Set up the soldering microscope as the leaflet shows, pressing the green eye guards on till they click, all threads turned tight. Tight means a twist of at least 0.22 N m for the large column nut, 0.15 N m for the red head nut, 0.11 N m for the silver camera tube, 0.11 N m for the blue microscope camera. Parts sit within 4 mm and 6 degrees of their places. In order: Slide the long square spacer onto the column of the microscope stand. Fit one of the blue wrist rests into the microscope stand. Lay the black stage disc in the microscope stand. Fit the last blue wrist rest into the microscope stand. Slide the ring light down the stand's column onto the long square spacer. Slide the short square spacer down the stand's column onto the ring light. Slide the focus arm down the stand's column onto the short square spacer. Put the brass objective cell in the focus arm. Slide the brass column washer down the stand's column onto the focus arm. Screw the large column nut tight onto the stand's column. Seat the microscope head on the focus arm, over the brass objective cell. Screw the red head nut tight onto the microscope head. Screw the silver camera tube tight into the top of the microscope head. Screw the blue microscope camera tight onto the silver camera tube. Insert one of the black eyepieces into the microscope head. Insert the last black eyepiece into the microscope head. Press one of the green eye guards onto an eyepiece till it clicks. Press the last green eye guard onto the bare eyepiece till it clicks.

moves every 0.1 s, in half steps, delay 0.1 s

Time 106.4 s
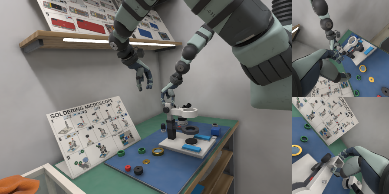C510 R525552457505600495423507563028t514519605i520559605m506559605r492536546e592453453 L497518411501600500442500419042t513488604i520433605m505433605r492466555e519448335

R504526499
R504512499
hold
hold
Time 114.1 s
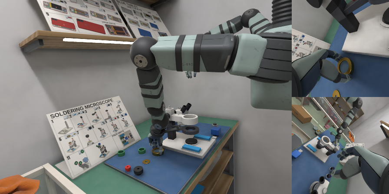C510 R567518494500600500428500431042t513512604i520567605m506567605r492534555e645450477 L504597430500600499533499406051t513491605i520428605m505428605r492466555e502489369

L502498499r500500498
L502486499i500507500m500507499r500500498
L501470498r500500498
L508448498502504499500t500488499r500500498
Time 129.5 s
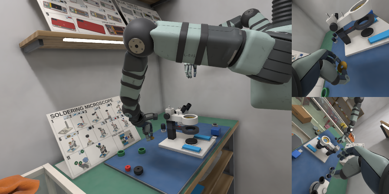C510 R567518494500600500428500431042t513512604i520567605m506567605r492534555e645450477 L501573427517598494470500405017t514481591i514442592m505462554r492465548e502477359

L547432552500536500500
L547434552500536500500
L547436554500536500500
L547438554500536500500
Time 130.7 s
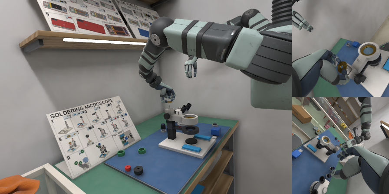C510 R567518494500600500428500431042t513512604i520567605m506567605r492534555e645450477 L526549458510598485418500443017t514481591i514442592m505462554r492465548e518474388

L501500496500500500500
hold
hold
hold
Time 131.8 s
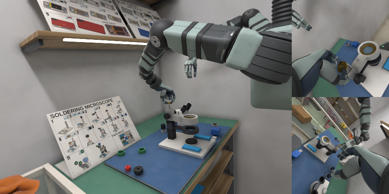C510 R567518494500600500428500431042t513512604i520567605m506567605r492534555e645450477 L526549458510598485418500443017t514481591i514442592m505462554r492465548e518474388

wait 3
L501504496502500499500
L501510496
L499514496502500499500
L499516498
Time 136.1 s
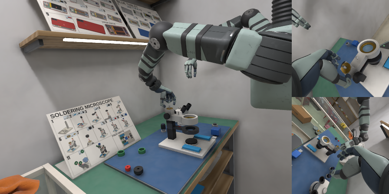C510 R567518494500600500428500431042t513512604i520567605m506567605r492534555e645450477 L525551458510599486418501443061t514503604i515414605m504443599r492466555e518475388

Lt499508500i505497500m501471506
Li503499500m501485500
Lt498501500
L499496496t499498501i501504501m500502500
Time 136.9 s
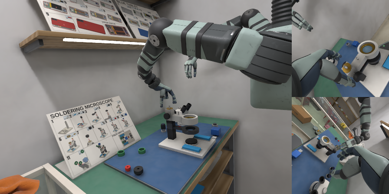C510 R567518494500600500428500431042t513512604i520567605m506567605r492534555e645450477 L523545455510599488419501442071t513504605i520421605m505421605r492466555e516469383

L448494420505492503500t500490500i500505500m500505500e473474435
L445514417505492503500t500497500i500504500m500504500e471488437
L446530419503492503500t500496500
L449538422503494503500t500497500i500502500
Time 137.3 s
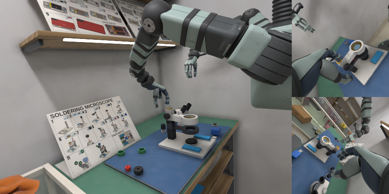C510 R567518494500600500428500431042t513512604i520567605m506567605r492534555e645450477 L510547436508599491423501436054t513495605i520429605m505428605r492466555e511465369

L452544426503494503500t499500500i500501500m500501500
L452550428503492503500t500501500
L455552429503492503500t500496500i500503500m500503500
L455556429503492503500t500499500i501500500m500501500
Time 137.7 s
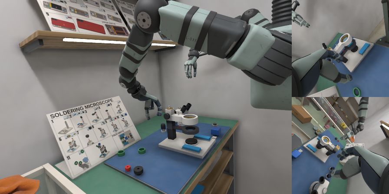C510 R567518494500600500428500431042t513512604i520567605m506567605r492534555e645450477 L500557421506600494427500432051t513493605i520430605m505430605r492466555e507467360

L455558431503492505500t500498500i500501500m500501500
L458560432503494505500t500501500i500498500m500499500
L459562436503494503500i500499500
L459564436503492503500
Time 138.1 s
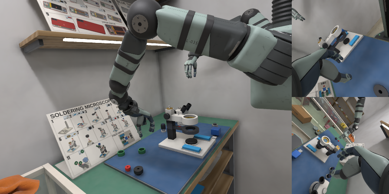C510 R567518494500600500428500431042t513512604i520567605m506567605r492534555e645450477 L492569408504600496430500429049t513492605i520430605m505430605r492466555e503473354

L462568440503492503500
L468570446503492503500
L478564462503494503500
L488554478
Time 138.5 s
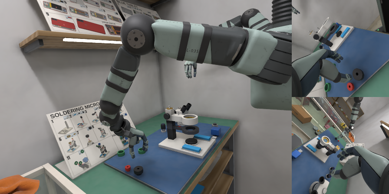C510 R567518494500600500428500431042t513512604i520567605m506567605r492534555e645450477 L483584396502600499434500425050t513492605i520430605m505430605r492466555e499484349

L496530491501498502500
hold
hold
hold
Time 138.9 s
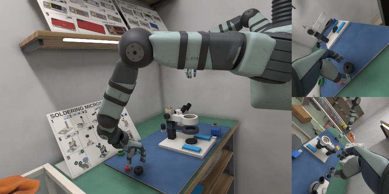C510 R567518494500600500428500431042t513512604i520567605m506567605r492534555e645450477 L482590395501600499435500424050t513492605i520430605m505430605r492466555e498487349

hold
hold
L502498501
L503498503
hold
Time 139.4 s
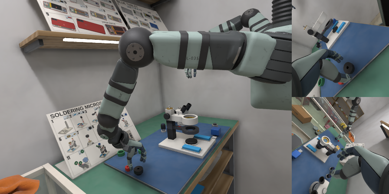C510 R567518494500600500428500431042t513512604i520567605m506567605r492534555e645450477 L482589395501600499435500424050t513492605i520430605m505430605r492466555e498487350

hold
hold
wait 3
L504514499
L504530499
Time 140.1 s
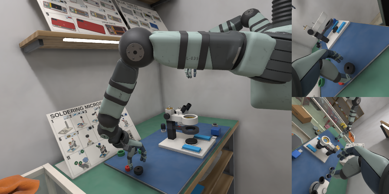C510 R567518494500600500428500431042t513512604i520567605m506567605r492534555e645450477 L483592395501600499435500424050t513492605i520430605m505430605r492466555e498488350

L502532499
L501524498
L503514497
hold
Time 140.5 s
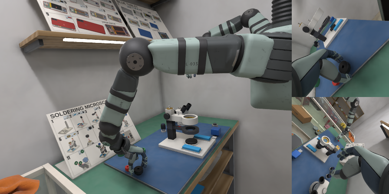C510 R567518494500600500428500431042t513512604i520567605m506567605r492534555e645450477 L483596395501600499435500424050t513492605i520430605m505430605r492466555e497492351

L502498499
hold
Lt500499500i500502500m500502500
Lt500496500i500505500m500505500
hold
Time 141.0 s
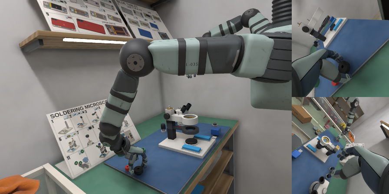C510 R567518494500600500428500431042t513512604i520567605m506567605r492534555e645450477 L483596395501600499435500424047t513491605i520432605m505432605r492466555e497492351

Lt500496500i500505500m500505500
Lt500496500i500505500m500505500
Lt500496500i500505500m500505500
Lt500496500i500505500m500505500
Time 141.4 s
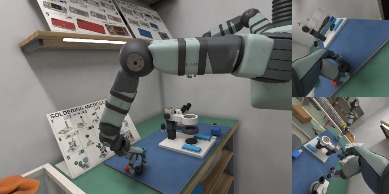C510 R567518494500600500428500431042t513512604i520567605m506567605r492534555e645450477 L483596395501600499435500424036t513486605i520438605m505438605r492466555e497492351

Lt500495500i500505500m500505500
Lt500500499i500506500m501500500
Lt500496499i500502499m500501499
Lt501488498i499504499m500504499r500500499
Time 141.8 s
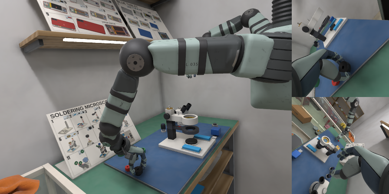C510 R567518494500600500428500431042t513512604i520567605m506567605r492534555e645450477 L483596395501600499435500424033t512486604i520441605m506440605r492466555e497492351

Lt502481496i499506498m499508497r500500497
Li499508498
L502488499t501482496i499509498m500509497
L502472499r500500498
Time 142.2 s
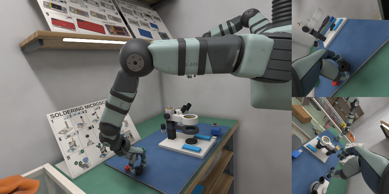C510 R567518494500600500428500431042t513512604i520567605m506567605r492534555e645450477 L483595395501600499435500424030t513484604i520441605m505441605r492466552e497492351

L508454506501498502500r500500498e503466487
L515440517501494502500r500500498e507454486
L527432534500488500500e512446497
L538432550500486500500r500500498
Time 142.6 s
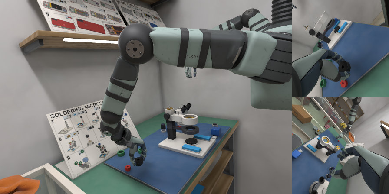C510 R567518494500600500428500431042t513512604i520567605m506567605r492534555e645450477 L486582401500600499440500420030t513484604i520441605m506441605r492466550e499481349

L545434563500484500500
L548438566500484500500
L551440567500484500500r500499499
L551442567500482500500
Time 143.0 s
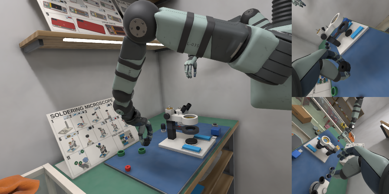C510 R567518494500600500428500431042t513512604i520567605m506567605r492534555e645450477 L495571414500600499448499414030t513484604i520441605m506441605r492466548e503470352

L550444566502482499500
L550444566502484499500
L548444566500484500500r500499499
L549444568500484500500
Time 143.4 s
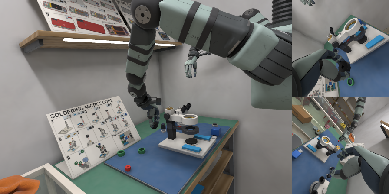C510 R567518494500600500428500431042t513512604i520567605m506567605r492534555e645450477 L505559428500600499460500408030t513484604i520441605m506441605r492465548e509462357

L551444567500484500500
L551446567500484500500
L551446567502482499500e530480536
L549448568502482499500e530482538
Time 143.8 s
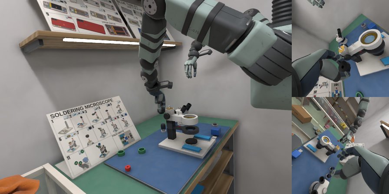C510 R567518494500600500428500431042t513512604i520567605m506567605r492534555e645450477 L517546446500600500474500404030t513484604i520441605m506441605r492464547e516456365

L548458566500484500500e532486545
L545472561500486500500
L531496541
L516514521502496499500
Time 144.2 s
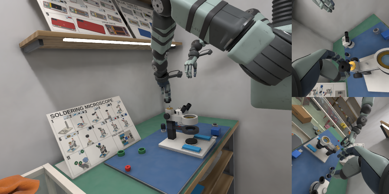C510 R567518494500600500428500431042t513512604i520567605m506567605r492534555e644450477 L525541457500600499481499402030t513484604i520441605m506441605r492464547e522454373

L505514505
hold
L501500496
hold
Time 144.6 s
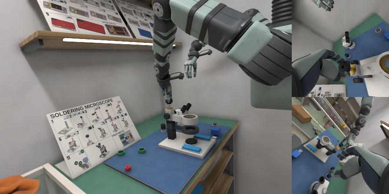C510 R567518494500600500428500431042t513512604i520567605m506567605r492534555e645450477 L526544458501600500482500402030t513484604i520441605m506441605r492464547e522455375

hold
hold
L499498496
L498498494
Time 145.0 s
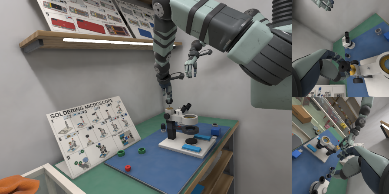C510 R567518494500600500428500431042t513512604i520567605m506567605r492534555e645450477 L526544458501600500482500402030t513484604i520441605m506441605r492464547e522455375

hold
hold
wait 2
Lt502482497i499509498
hold
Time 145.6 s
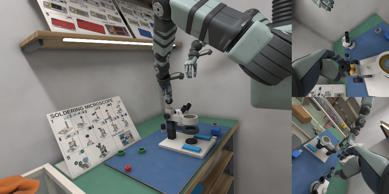C510 R567518494500600500428500431042t513512604i520567605m506567605r492534555e645450477 L526544458501600500482500402030t513484605i520441605m506441605r492464547e522455375

hold
hold
hold
L499502498498500501500
L499506498
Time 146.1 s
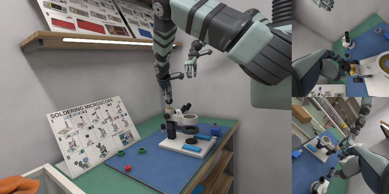C510 R567518494500600500428500431042t513512604i520567605m506567605r492534555e645450477 L525544458500600500482500402030t513484605i520441605m506441605r492464547e522455375

L499510498
L499508498
L499508498501500502500
L499508498
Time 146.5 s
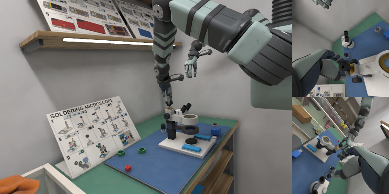C510 R567518494500600500428500431042t513512604i520567605m506567605r492534555e645450477 L525546458500600499482499402030t513484605i520441605m506441605r492464547e522456376

L501508496
L501508496
L501508496
L499508496
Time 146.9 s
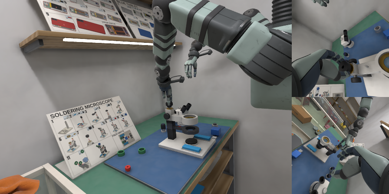C510 R567518494500600500428500431042t513512604i520567605m506567605r492534555e645450477 L525548458500600499482499402030t513484605i520441605m506441605r492464547e522457377

hold
L501496496
hold
hold
L501498496
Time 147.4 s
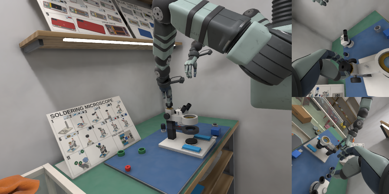C510 R567518494500600500428500431042t513512604i520567605m506567605r492534555e645450477 L525548458500600499482499402030t513483605i520441605m506440605r492464547e522457377

hold
hold
L501498496500522500500
L501498496500548500500
L501498496500576500500
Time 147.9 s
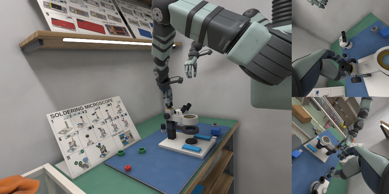C510 R567518494500600500428500431042t513512604i520567605m506567605r492534555e645450477 L525548458499600499466499406030t513483605i520441605m506440605r492464547e520459378

L501498496500598500500
L501498496500608500500
L503498495500610500500
L502498493500606500500
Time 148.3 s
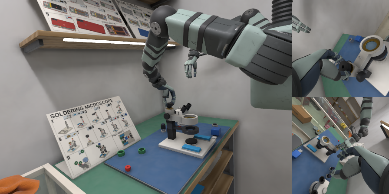C510 R567518494500600500428500431042t513512604i520567605m506567605r492534555e645450477 L526548458499600500410499456030t514483605i520441606m506441605r492464547e520469387

L500498494499594498500
L500498494499558498500
L500498494500522500500
hold
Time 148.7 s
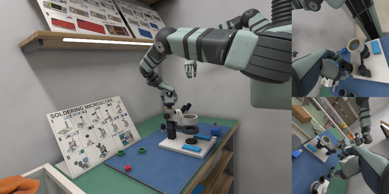C510 R567518494500600500428500431042t513512604i520567605m506567605r492534555e645450477 L526548458500600500400500501030t514483605i520441606m506441605r492464547e522478395

hold
L501498496500496500500t500487497i499508498m500506498
L501498496500494500500t500496499i500503499m500502499
L501498496500490500500t501500500i500499500m500499500
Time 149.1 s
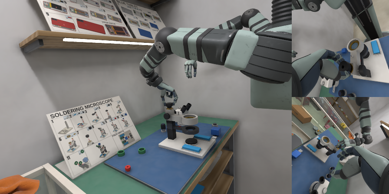C510 R567518494500600500428500431042t513512604i520567605m506567605r492534555e645450477 L526548458500600500400500499031t514484605i521441605m506441605r492464547e522478394

L499498496500482500500t501500500
L499498496500462500500t501500500i500499500m500499500
L499498496500442500500t501501500i500499500
L501498496500420500500t501503500i500497500m500498500
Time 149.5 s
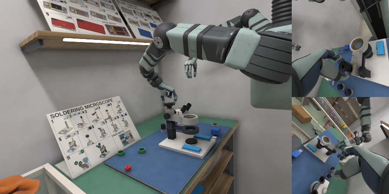C510 R567518494500600500428500431042t513512604i520567605m506567605r492534555e645450477 L525548458500600500404499472034t514486605i521439605m506439605r492464547e521472390

L501498496500402500500t500506500i500493500m500494500r500501502e485446444
L501498498500394500500t499503500r500501504
L499498498502392499500i499496500r500501504
L499498498502392499500t499499500i499499500r500501505
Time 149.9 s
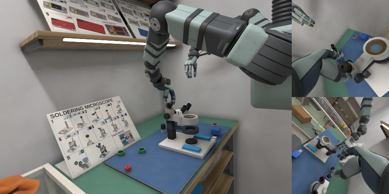C510 R567518494500600500428500431042t513512604i520567605m506567605r492534555e645450477 L525548458500600499450499413044t514490605i520433605m506433605r492465550e519461378

L499498498500394500500r500501504
L499498498500394500500m499500500r500500503
L501498498501392502500r500500502
L502498499501392502500
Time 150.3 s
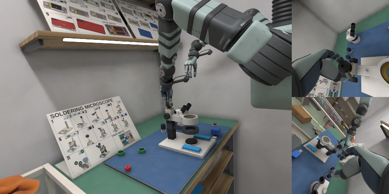C510 R567518494500600500428500431042t513512604i520567605m506567605r492534555e644450477 L525548457501600499537499407044t513489605i520433605m505433605r492466555e528453380

L500498500502394501500e572500564
L500498500502404499500
L499500498500420500500
L499500496500454500500
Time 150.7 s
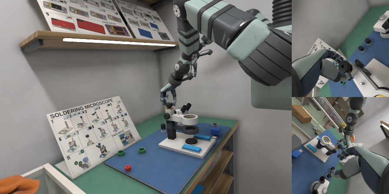C510 R567518494500600500428500431042t513512604i520567605m506567605r492534555e644450477 L525548458501600500583500444044t513489605i520433605m505433605r492466555e542454392

L501500496500484500500
hold
hold
Lt500499500i500502500m500502500
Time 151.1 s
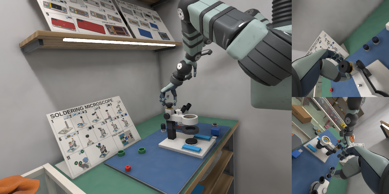C510 R567518494500600500428500431042t513512604i520567605m506567605r492534555e644450477 L525548458501600500586500450044t513489605i520433605m505433605r492466555e544454394

Lt500495500i500505500m500505500
Li500505500
Lt499495500i500505500m500505500
Lt499495499i500506500m500505500
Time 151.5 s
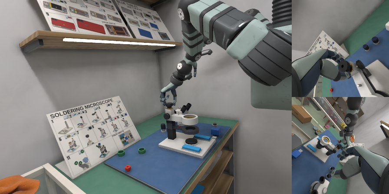C510 R567518494500600500428500431042t513512604i520567605m506567605r492534555e644450477 L525548458500600500586500450034t513484605i520438606m505438605r492466555e544454394

Lt500495500i500506500m501500500
L501498496t500497499i500502499m500501499
Lt501490498i499504499m500504499r500500499
Lt501484496i499508498m500508498r500500497
Lt501488497i499507498m500506498
L499498498502502499500t501488497i499508498m500507498
